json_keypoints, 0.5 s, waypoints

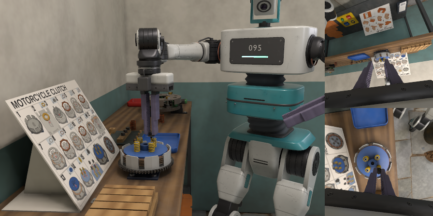R 593 -116 956, 0 0 -100, -30 95 0, 13. L 415 215 997, 33 -80 -50, 92 38 0, 40. Base. Camera 1229 463 1196, -75 -63 -20, -64 77 -2
{"right": {"points": [593.0, -115.8, 1075.7, 597.6, -131.3, 955.7, 587.7, -100.0, 955.8]}, "left": {"points": [375.5, 311.6, 1057.3, 443.0, 226.9, 997.5, 387.3, 204.0, 997.4]}, "base": [0.0, 0.0, 0.000]}

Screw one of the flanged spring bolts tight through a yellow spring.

{"right": {"points": [592.9, -116.5, 1063.8, 595.5, -126.0, 943.8, 589.4, -106.5, 943.9]}, "left": {"points": [375.5, 311.7, 1057.1, 443.0, 227.0, 997.3, 387.3, 204.0, 997.3]}}
